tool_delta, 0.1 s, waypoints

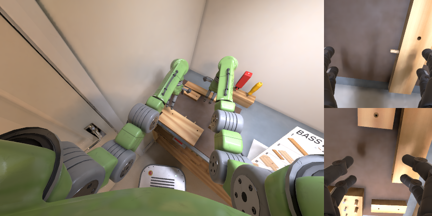R 335 591 483, 0 100 0, 54 0 84, 76, tips 18 -46 146, 18 46 147, -18 46 147, -18 -46 147. L 90 589 461, 2 100 -1, -54 0 -84, 126, tips 19 77 145, 18 -76 145, -18 -77 145, -18 76 145. Base. Camera 669, 0 84 55, 100 0 0

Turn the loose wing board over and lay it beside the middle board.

R486528495500500500499t500499500i500500500m500501500r500500500 L499500500500500500490t500488502i500511501m500511501r500490501
